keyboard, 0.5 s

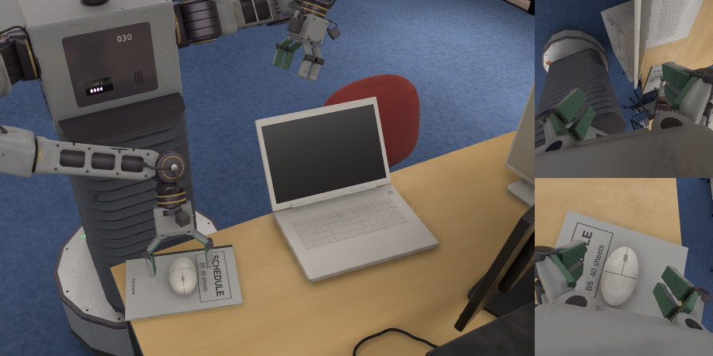R -189 969 865, 12 84 -52, -98 3 -18, 112. L 65 721 1304, -31 86 -39, 49 -21 -85, 112. Camera 1013, 0 63 77, 100 0 0

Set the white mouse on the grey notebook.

R> a4 r83 w18
